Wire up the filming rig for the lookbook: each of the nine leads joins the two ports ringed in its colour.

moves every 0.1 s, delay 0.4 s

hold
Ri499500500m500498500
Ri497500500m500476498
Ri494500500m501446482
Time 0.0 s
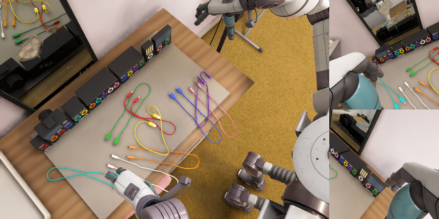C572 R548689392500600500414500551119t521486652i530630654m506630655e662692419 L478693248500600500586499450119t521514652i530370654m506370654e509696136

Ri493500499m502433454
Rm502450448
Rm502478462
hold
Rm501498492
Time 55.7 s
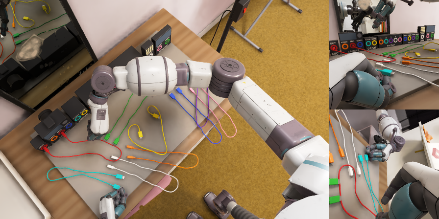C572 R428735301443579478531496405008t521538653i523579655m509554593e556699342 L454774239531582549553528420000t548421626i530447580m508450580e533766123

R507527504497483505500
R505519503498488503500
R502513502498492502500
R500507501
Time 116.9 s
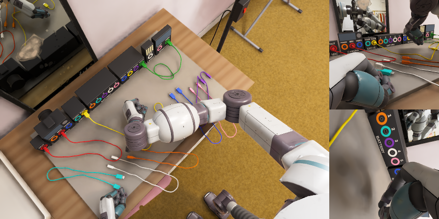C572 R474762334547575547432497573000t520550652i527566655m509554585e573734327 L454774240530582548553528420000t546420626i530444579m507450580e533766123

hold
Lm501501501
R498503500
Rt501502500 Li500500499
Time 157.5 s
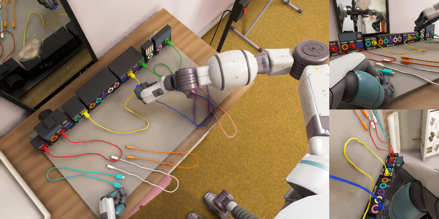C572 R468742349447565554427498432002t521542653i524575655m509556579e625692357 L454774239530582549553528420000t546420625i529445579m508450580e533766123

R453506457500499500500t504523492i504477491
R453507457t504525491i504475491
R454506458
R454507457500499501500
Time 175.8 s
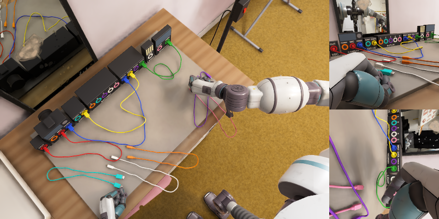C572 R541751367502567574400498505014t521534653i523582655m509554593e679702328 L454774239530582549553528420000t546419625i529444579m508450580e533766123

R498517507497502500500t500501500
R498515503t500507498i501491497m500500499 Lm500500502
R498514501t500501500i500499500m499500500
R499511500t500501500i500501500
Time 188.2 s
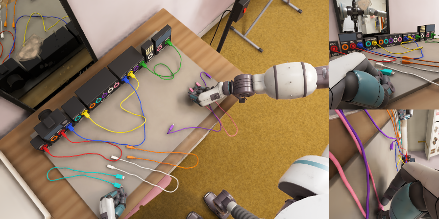C572 R536765358449565556424497435002t521543653i524575655m509554593e682678335 L454774239529582549553529420000t546419625i529444579m508450580e533766123

Rt502516494i504480493m500500496
R499501502t503523491i505475489
R499496501m500500496
R499490501m500500496
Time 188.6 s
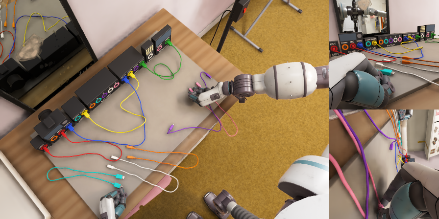C572 R536765357448565556424497435000t521544653i524573656m509554593e682678335 L454774239529582549553529420000t546419625i529444579m508450580e533766123

R496484500i500477490m500500496
R491479499t504515496i498484494m500500496
R482475497500499500500t505508498i498490497m500500496
R472471497t506510497i502491497m500500496
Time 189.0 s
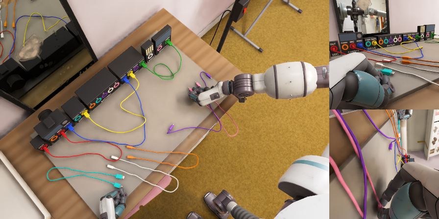C572 R536764358449565556424497435000t520546652i529570655m509554588e683677335 L454774239529582549553529420000t546419625i529444579m508450580e533766123

R462467495t505510497m500500496e482518509
R454466493500499500500m500501497
R447473492500498500500t502513496i501487496 Lm499501502
R442486491t502511496i501488496m500501499 Li500501501
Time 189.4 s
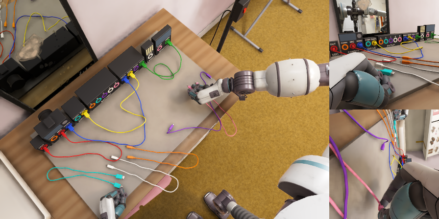C572 R531754357448565556425497434000t520545653i524571655m509554583e681677336 L454774239529582549553529420000t546419625i529444579m508450580e533766123

R438494491500499500500t503514496i502486495
R436499490500499500500t503516495i503484494
R436503489500498500500t503518494i503482493
R437507489t503521492i503480492
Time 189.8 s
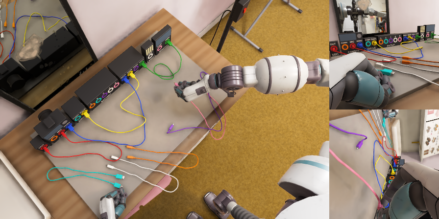C572 R511741354447565555426497433000t522545653i524571655m509555579e665693342 L454774239529582549553529420000t546419625i529444579m508450580e533766123

R438514489500499500500t504523491i504478491
R441519491500499500500
R450522498 Lm500501503
R460522507501499501500t504522492
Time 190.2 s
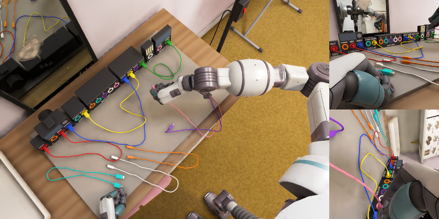C572 R484741350446565553428497431000t522545653i524570655m509556579e639711345 L454774239529582549553528420000t546419625i529444579m507450580e533766123

R471522513
R479521516
R487518514500500500500
R492514509t504519493i501480492
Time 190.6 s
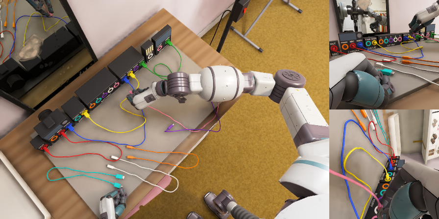C572 R461748347445565553429497430000t522546652i526571655m509556579e617721343 L454774239529582549553528420000t546419625i529444579m507450580e533766123

R496509504t505517494i501482493m500500499 Lm500501502
Rt504510497i500489496
Ri501491497
Rt503510497
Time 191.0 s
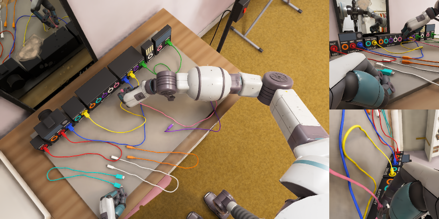C572 R453755353445565553429497429000t522546652i526571655m509556579e611722343 L454774239529582549553528420000t546419625i529444579m507450580e533766123

hold
hold
hold
R499502501
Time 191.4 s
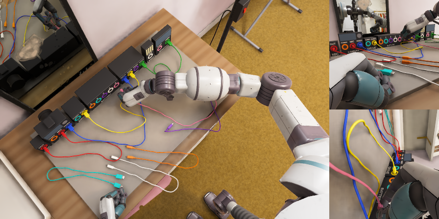C572 R452757353445565553429497429000t523545653i524571655m509556578e611722343 L454774239530582549553528420000t546419625i529444579m508450580e533766123

hold
Lm500500502
hold
hold
R496501502500499500500t502515495i503485495m500500501
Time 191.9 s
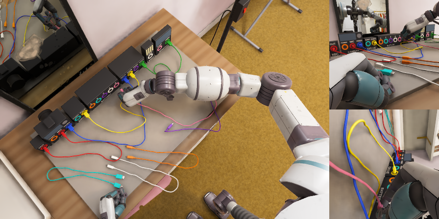C572 R452757354445564553429497429000t523545653i524571655m509556578e611722343 L454774239530582549553528420000t546419625i529444579m508450580e533766123

R494500505500497500500t502516495i503484495
R492500507500496500500
R492500507501497500500t502516495i502484494
R493501506
R493500506
R494501506t502517494
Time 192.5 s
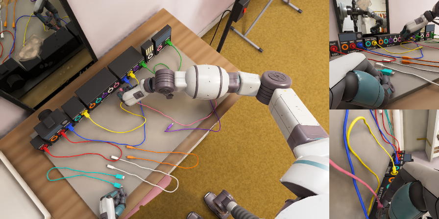C572 R451756355443564551432497427000t523545653i525571655m509556579e610720344 L454774239530582549553528420000t546419625i529444579m508450580e533766123

R494502505 Lt497500501
R494503506
R493503508t502518494i503482494
R492503509t503522492i504478492 Li499500500
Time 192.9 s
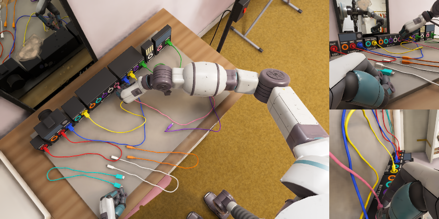C572 R448756358442564551433497426000t523545653i524571655m509556579e608719345 L454774239530582549553528420000t546419625i529444579m508450580e533766123

R492503509t503525490i505475489
R494504508500500500500t503528488i505471487
R494504507t503531487i506468485 Lm500501502
Rt502533485i507464482 Li501500500
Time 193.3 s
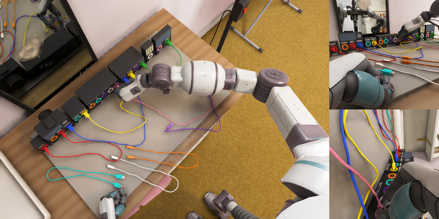C572 R447756359442564550433497426000t523546653i524571655m509556579e606719345 L454774239529582549553529420000t546419625i529444579m508450580e533766123

hold
Rt501526490i505472488 Lt497501501
R496503504t500509497i501490497
R498502501t500499500i500501500 Li499500500m500502502
hold
R498501501t501499500
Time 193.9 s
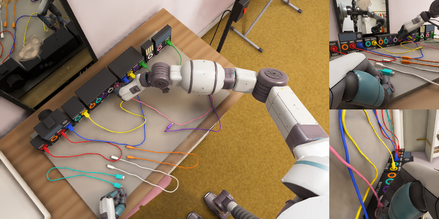C572 R447756360442564550433497426000t524547652i524571655m509556579e605718345 L454774239529582549553529420000t546419625i529444579m508450580e533766123

R501497497i500500499
R505491493t500497500i500502500
R509485489t499494500i499506499m500499503 Li500501500
R513482488499500499500t498494500i499505500m500497505 Lm500500502
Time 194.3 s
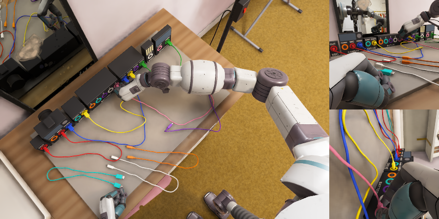C572 R447756360442564550433497426000t524544653i524574655m509556579e606718345 L454774239530582549553528420000t546420625i528443579m508451580e533766123

R519479488497500497500m500499509
R525479490494500494500t498498500m500500506 Lt496500501
R535486499489501487500t499499501m500500504
R543494508483501481500m500500503
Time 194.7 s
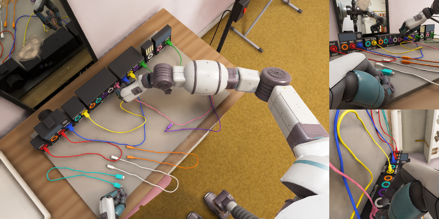C572 R451750355442564550433497426006t524540653i524578655m509554582e610717346 L454774239530582549553528420000t546420625i528444579m508451580e533766123

R548497513481501480500
R552499513482501482500t499500500m499500503 Li501501500
R556500513486501485500m499500503e532478506
R558500513490502489500e540478502
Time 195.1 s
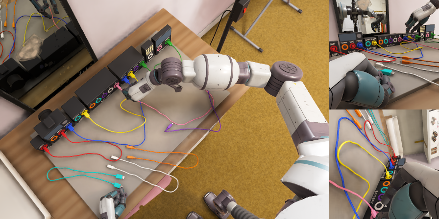C572 R467744354454580540431497427008t522537653i523579655m509553588e618709350 L454774239530582549553529420000t546419625i528444579m508450580e533766123

R560500512494502494500m500501502e550479497 Li500501501
R562501512498502498500
R563506510504503503500
R561507509508503507500
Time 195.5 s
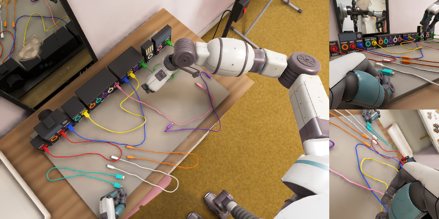C572 R492744358473593523429497430008t521537653i523579655m508553592e632699352 L454774239530582549553528420000t546419626i529444579m508450580e533766123

R560515506512502511500
R556521505515502514500
R547522504515502514500
R537520503513502512500
